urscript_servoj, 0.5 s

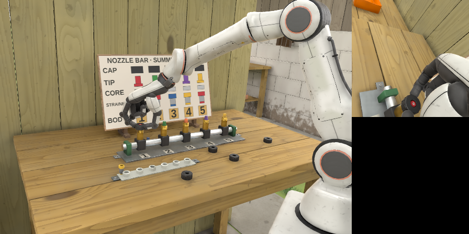R joints 10 18 98 22 37 -58, 715 -31 97, 3 0 -100, 96 29 3, 15, tips 24 41 154, 24 92 156, 9 64 89, -14 61 79, -31 59 72. Torso joints 426. Base. Camera 77 825 467, 48 -83 -29, -86 -51 5
servoj([0.1721, 0.3152, 1.7123, 0.3812, 0.6501, -1.0203])
rq_move(226)
set_thumb([0.024, 0.041, 0.154])
set_index([0.024, 0.092, 0.156])
set_middle([0.009, 0.064, 0.089])
set_ring([-0.014, 0.061, 0.079])
set_little([-0.031, 0.059, 0.072])
set_torso([0.426])
set_base([0.000, 0.000, 0.0000])

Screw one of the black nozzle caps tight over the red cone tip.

servoj([0.1617, 0.3153, 1.7253, 0.3562, 0.6105, -0.9441])
rq_move(254)
set_thumb([0.025, 0.050, 0.152])
set_index([0.027, 0.082, 0.153])
set_little([-0.030, 0.058, 0.072])
